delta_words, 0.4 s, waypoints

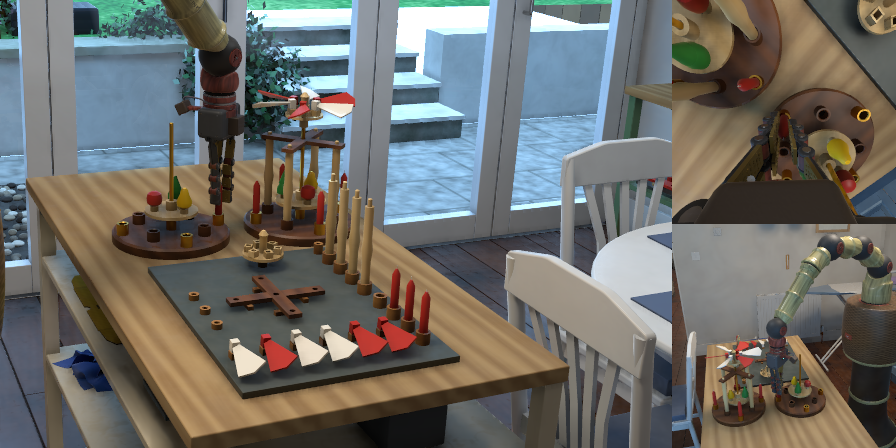R -199 677 2050, 0 100 0, -34 0 -94, 12. Base. Camera 1561, 2 33 94, 100 -5 0

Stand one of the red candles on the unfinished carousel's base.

R down 3 tipaway 0 open 15 B500500500
